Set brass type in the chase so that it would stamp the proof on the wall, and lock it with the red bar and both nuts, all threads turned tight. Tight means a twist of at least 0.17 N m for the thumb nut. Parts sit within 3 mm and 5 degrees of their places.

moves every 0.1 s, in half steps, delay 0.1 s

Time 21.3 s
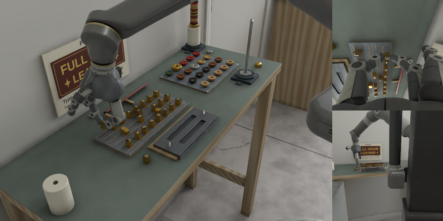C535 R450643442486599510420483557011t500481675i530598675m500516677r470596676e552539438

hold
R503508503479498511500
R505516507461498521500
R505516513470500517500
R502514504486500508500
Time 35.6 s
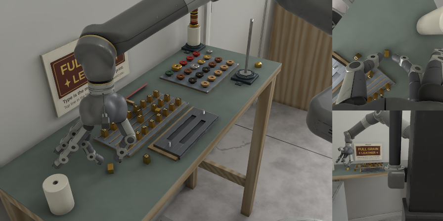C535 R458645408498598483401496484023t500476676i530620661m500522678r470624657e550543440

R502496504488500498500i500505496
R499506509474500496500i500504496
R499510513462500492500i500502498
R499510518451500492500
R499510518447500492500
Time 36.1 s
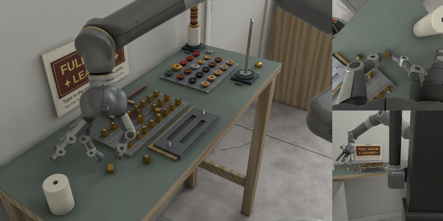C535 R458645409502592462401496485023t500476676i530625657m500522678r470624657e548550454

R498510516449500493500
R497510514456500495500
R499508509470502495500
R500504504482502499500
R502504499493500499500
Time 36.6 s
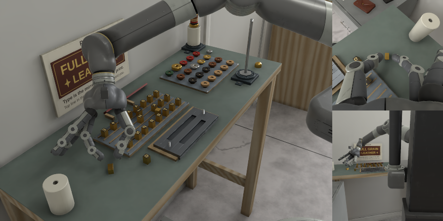C535 R457647412507572431401496487023t500476676i530625657m500522678r470624657e546565467

R500510500
R500508500500500500500
R500504500
hold
hold
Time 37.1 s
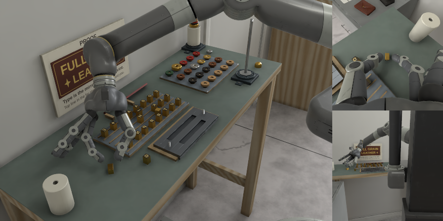C535 R457648412507571430401496487023t500476676i530625657m500522678r470624657e546566467

R500514500500504500500t500502499i500499501m500497499
R502524499500506500500t500506498i500495504m500490497r500498502
R502526499t500503499i500499501m500496499r500499500
R500520500500502500500t500507498i500495504m500490497r500497502
R500514500t500498501i500503498m500505502r500502498
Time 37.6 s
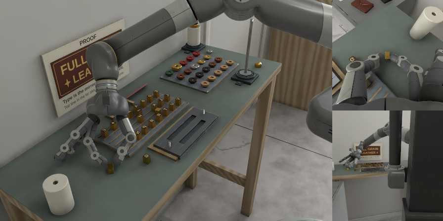C535 R457653412505571429401496489013t500479675i530623659m500516676r470622660e546568468

R503508501r500503497
Rt500496502m500508503r500506495
R500502500m500503501
hold
hold
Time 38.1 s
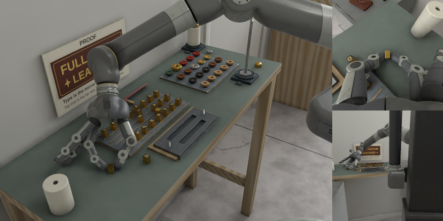C535 R457654412505571429401496490020t500478676i530625657m500521678r470623659e545568468

Rt500504500m500495500r500501499
Rt500505500m500494500
Rm500494500
Rt500505500m500494500
Rt500501500m500498499
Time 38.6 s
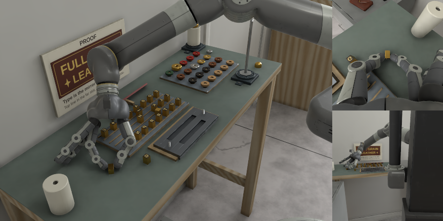C535 R458654412505571429401496490012t500481676i530625657m500516679r470623658e545568468

Rt500504498i500498502m500493496r500500499
Rt500507497i500494505m500487494r500496503
Rt500510496i500493506m500485494r500493506
Rt500506498i500492506m500491497r500493506
R500496500t500507497i500492506m500490496r500493505
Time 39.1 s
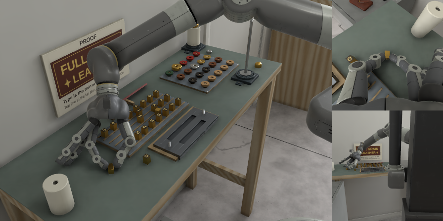C535 R457654412504571429401496490009t500482676i530619662m500514678r470617664e546568468

R502488499t500508497i500492506m500488495r500493505
R502476499t500509496i500492505m500486494r500494504
R502466499t500507497i500492505m500489495r500493505
R500462500t500504498i500492505m500493497r500494504
R500464500t500503499i500492504m500495498r500497502
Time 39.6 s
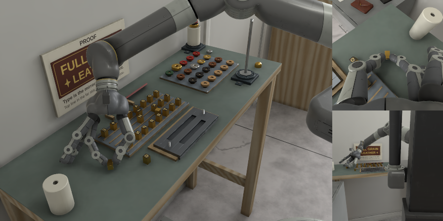C535 R458649412504571429401496490009t500482675i530607670m500514678r470608670e547564468

R500478500i500496502r500503498
Rr500503497
Rr500503498
hold
Ri500507496r500504497
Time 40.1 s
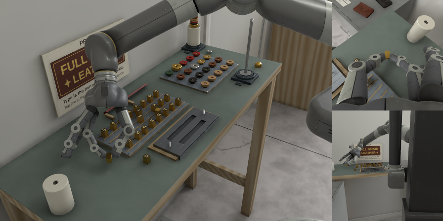C535 R457645412505571429401496490010t500482675i530601673m500515678r470609669e547563468

Rr500505496
Ri500506496r500505496
Ri500506496r500506496
Ri500506496r500506495
Ri500506496r500506495
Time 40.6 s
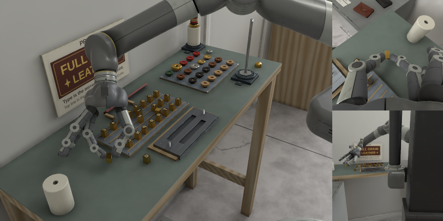C535 R457645412505571429401496490010t500482675i530610668m500515678r470617664e547563468

Ri500506496r500502498
Ri500506496r500503498
hold
hold
R502484499504498500500
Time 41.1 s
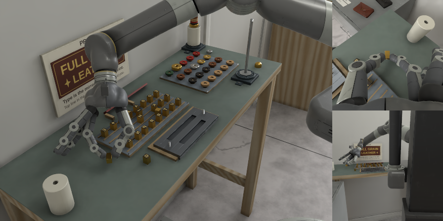C535 R457645412505571429401496490010t500482675i530618662m500515678r470619662e547563468

R505470496514498503500
R509472492533494506500
R516482491553488508500
R518488486568486512500
R520492485574486516500
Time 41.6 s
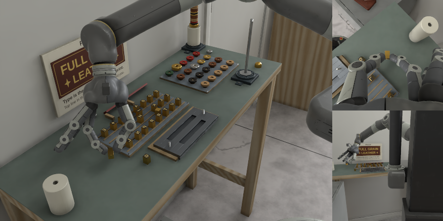C535 R460640411504588453402496482010t500482676i530619662m500515678r470619662e551546453

R522494486576486520500
R521496489575484523500
R521498487573484523500e536454385
R521500487568486523500
R519502490562488524500
